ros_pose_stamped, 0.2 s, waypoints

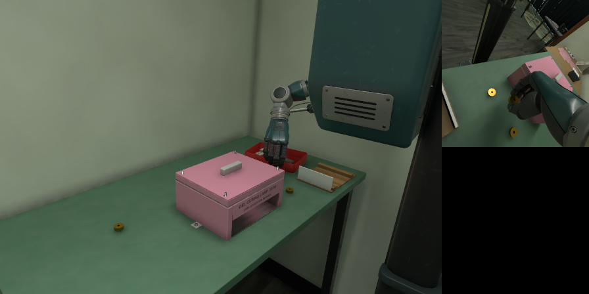R 355 -274 901, 1 0 -100, -48 88 0, 17, tips 15 30 124, 21 62 125, 4 63 125, -12 57 122, -27 59 109. Camera -114 592 1322, 60 -71 -36, -76 -65 3
pose: {position: {x: 0.3546, y: -0.2743, z: 0.9009}, orientation: {x: -0.249, y: 0.968, z: -0.001, w: 0.003}}
gripper: {position: 0.0174}
thumb: {thumb_x: 0.0152, thumb_y: 0.0302, thumb_z: 0.1241}
index: {index_x: 0.0210, index_y: 0.0620, index_z: 0.1253}
middle: {middle_x: 0.0036, middle_y: 0.0630, middle_z: 0.1249}
ring: {ring_x: -0.0122, ring_y: 0.0568, ring_z: 0.1218}
little: {little_x: -0.0272, little_y: 0.0589, little_z: 0.1093}

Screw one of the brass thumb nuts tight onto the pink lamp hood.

pose: {position: {x: 0.3359, y: -0.2377, z: 0.9509}, orientation: {x: -0.392, y: 0.920, z: 0.001, w: 0.001}}
gripper: {position: 0.0030}
thumb: {thumb_x: 0.0162, thumb_y: 0.0419, thumb_z: 0.1212}
index: {index_x: 0.0206, index_y: 0.0551, index_z: 0.1233}
middle: {middle_x: 0.0040, middle_y: 0.0596, middle_z: 0.1232}
little: {little_x: -0.0280, little_y: 0.0598, little_z: 0.1093}
